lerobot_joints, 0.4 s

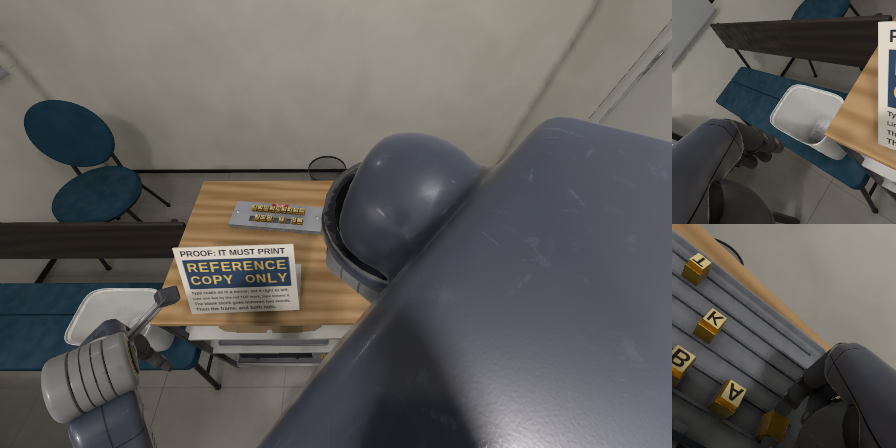R joints 103 50 17 18 25 -50 -75, 16 -777 27, 0 0 -100, 57 -82 0, 9, tips 15 30 125, 15 62 126, 7 44 70, -10 40 62, -21 39 56. L joints -34 17 -6 108 -21 -95 32, 429 3 230, 0 0 -100, -100 0 0, 96, tips 15 12 123, 21 -106 124, 4 -106 125, -13 -107 122, -28 -104 102. Torso joints 720. Base. Head -62 54. Camera 66 -68 772, 27 -52 -81, -88 -47 0
{"right_j1.pos": 103.2, "right_j2.pos": 49.8, "right_j3.pos": 17.2, "right_j4.pos": 18.3, "right_j5.pos": 25.0, "right_j6.pos": -50.4, "right_j7.pos": -74.8, "right_grip.pos": 9, "right_thumb_x.pos": 15.2, "right_thumb_y.pos": 29.7, "right_thumb_z.pos": 124.6, "right_index_x.pos": 15.2, "right_index_y.pos": 62.4, "right_index_z.pos": 126.0, "right_middle_x.pos": 6.7, "right_middle_y.pos": 44.0, "right_middle_z.pos": 70.2, "right_ring_x.pos": -9.5, "right_ring_y.pos": 40.0, "right_ring_z.pos": 62.0, "right_little_x.pos": -21.3, "right_little_y.pos": 39.1, "right_little_z.pos": 56.2, "left_j1.pos": -33.6, "left_j2.pos": 17.0, "left_j3.pos": -6.2, "left_j4.pos": 108.3, "left_j5.pos": -21.0, "left_j6.pos": -95.1, "left_j7.pos": 32.4, "left_grip.pos": 100, "left_thumb_x.pos": 15.0, "left_thumb_y.pos": 12.0, "left_thumb_z.pos": 123.1, "left_index_x.pos": 21.1, "left_index_y.pos": -105.7, "left_index_z.pos": 124.2, "left_middle_x.pos": 4.0, "left_middle_y.pos": -106.2, "left_middle_z.pos": 125.3, "left_ring_x.pos": -12.6, "left_ring_y.pos": -106.9, "left_ring_z.pos": 121.5, "left_little_x.pos": -28.2, "left_little_y.pos": -104.4, "left_little_z.pos": 102.2, "t1.pos": 720.3, "forward.pos": 0.0, "left.pos": 0.0, "turn_left.pos": 0.0, "pan.pos": -62.1, "tilt.pos": 54.0}

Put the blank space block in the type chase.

{"right_j1.pos": 102.7, "right_j2.pos": 49.0, "right_j3.pos": 16.9, "right_j4.pos": 21.4, "right_j5.pos": 24.5, "right_j6.pos": -52.2, "right_j7.pos": -73.3, "right_grip.pos": 0, "right_thumb_x.pos": 15.4, "right_thumb_y.pos": 37.0, "right_thumb_z.pos": 123.0, "right_index_x.pos": 16.3, "right_index_y.pos": 54.8, "right_index_z.pos": 124.1, "right_middle_x.pos": 6.7, "right_middle_y.pos": 44.0, "right_middle_z.pos": 67.6, "right_ring_x.pos": -10.5, "right_ring_y.pos": 41.0, "right_ring_z.pos": 60.2, "right_little_x.pos": -21.3, "right_little_y.pos": 40.1, "right_little_z.pos": 55.1, "left_j1.pos": -33.6, "left_j2.pos": 17.0, "left_j3.pos": -6.2, "left_j4.pos": 108.3, "left_j5.pos": -21.0, "left_j6.pos": -95.1, "left_j7.pos": 32.4, "left_grip.pos": 100, "left_thumb_x.pos": 15.0, "left_thumb_y.pos": 12.0, "left_thumb_z.pos": 123.1, "left_index_x.pos": 21.1, "left_index_y.pos": -105.7, "left_index_z.pos": 124.2, "left_middle_x.pos": 4.0, "left_middle_y.pos": -106.2, "left_middle_z.pos": 125.3, "left_ring_x.pos": -12.6, "left_ring_y.pos": -106.9, "left_ring_z.pos": 121.5, "left_little_x.pos": -28.2, "left_little_y.pos": -104.4, "left_little_z.pos": 102.2, "t1.pos": 720.3, "forward.pos": 0.2, "left.pos": 0.1, "turn_left.pos": 0.0, "pan.pos": -61.9, "tilt.pos": 54.0}
